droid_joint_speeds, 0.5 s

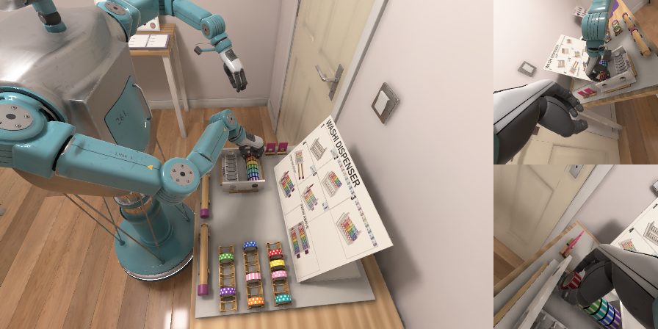R joints 62 1 -86 77 21 -74 76, 499 76 50, 0 1 -100, 99 12 0, 22, tips 14 22 124, 15 72 125, 6 45 62. L joints 67 84 -70 125 81 -42 -9, 430 293 215, 17 2 -99, -66 75 -10, 16, tips 16 -31 124, 24 -62 125, 6 -62 125. Torso joints 347. Base. Camera 470 -543 760, 1 63 -78, 100 2 4

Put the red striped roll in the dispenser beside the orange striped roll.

[-0.02, 0.01, 0.00, 0.00, -0.02, 0.02, 0.01, 0.70, 0.000, -0.024, 0.002, -0.001, 0.023, 0.002, 0.000, -0.001, 0.002, 0.00, 0.00, 0.00, 0.00, 0.00, 0.00, 0.00, 0.83, 0.000, 0.000, 0.000, 0.000, 0.000, 0.000, 0.000, 0.000, 0.000, 0.000, 0.000, 0.000, 0.000]
